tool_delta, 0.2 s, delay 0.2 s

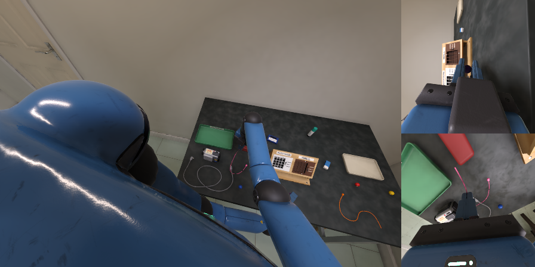R 221 728 427, -1 100 -1, 71 0 -70, 0. L 451 798 186, 78 28 57, -21 96 -19, 18. Base. Camera 855, 0 81 58, 100 0 0

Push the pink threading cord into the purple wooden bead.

R504500495500500501499 L500500500500500500482 B500500500
